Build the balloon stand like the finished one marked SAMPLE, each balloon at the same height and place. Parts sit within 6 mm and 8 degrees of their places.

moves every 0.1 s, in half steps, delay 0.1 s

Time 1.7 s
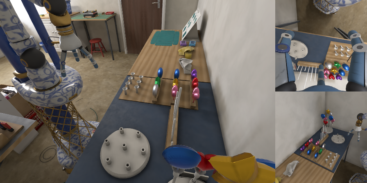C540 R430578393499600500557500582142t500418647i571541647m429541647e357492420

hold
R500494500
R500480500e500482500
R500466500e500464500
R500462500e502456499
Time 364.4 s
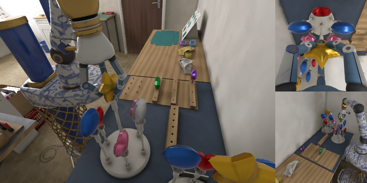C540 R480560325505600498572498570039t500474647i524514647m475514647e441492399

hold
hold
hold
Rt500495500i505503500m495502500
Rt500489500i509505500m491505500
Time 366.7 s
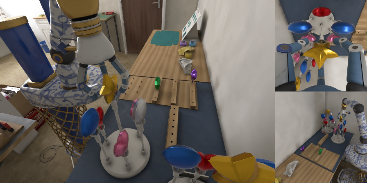C540 R480560325505600498572498570071t500456647i538521647m462522646e441492399

R498448500t500484500i514508500m486508500
R498448500t500483499i516509499m484509499
R500448500t500482499i516509499m484509499
R498446500t500484500i516510499m484509499
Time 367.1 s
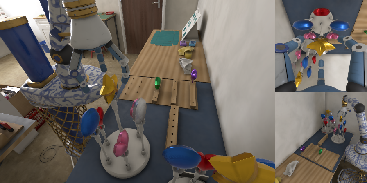C540 R480550325505600498571498570101t500441647i550529647m450529647e439491399

R490438502t500485501i516509500m484509500
R478430504t500490501e493498495
R451432511t500493500i505503500e476490504
R426442517502502502500e453480512
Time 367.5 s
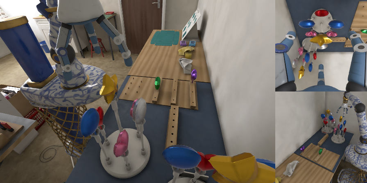C540 R478537325505600498572498570142t500421647i570540647m430541647e438491398

R407462523503502504500
R399482526503502506500
R398504531
R400522530503502504500
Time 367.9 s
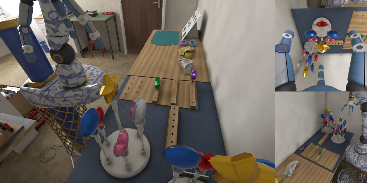C540 R460528330504600499572498569142t500418647i571541647m429541647e423486402

R406540529503502504500
R414550530501500506500
R432548529
R451540521
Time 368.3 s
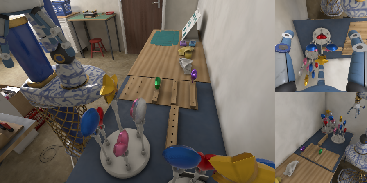C540 R440535336501600500573499568142t500418647i571541647m429541647e392485402

R475524511
R492508503
hold
hold
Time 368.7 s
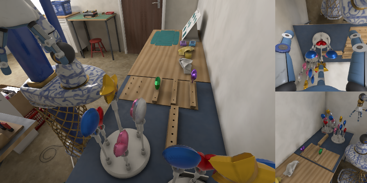C540 R433541339501600499573500569142t500418647i571541647m429541647e382487403

hold
hold
hold
hold
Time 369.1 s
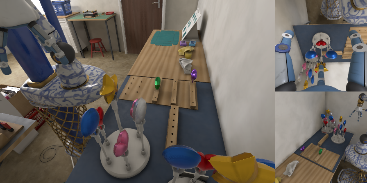C540 R433541339500600500573500569142t500418647i571541647m429541647e383487403

R500500500
hold
hold
hold
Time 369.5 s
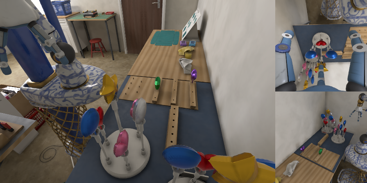C540 R433541339500600500573500569142t500418647i571541647m429541647e383487403

done
